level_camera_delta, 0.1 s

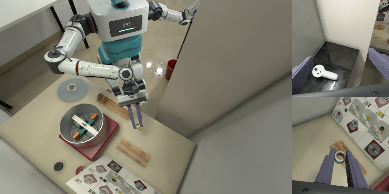R 13 658 209, 23 66 -71, -95 0 -31, 23. L 389 490 716, -8 52 -85, -100 -6 6, 128. Base. Camera 1627, 7 87 49, 100 -8 0

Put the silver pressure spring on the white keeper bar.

R459467507501513501477 L500500500 B500500500
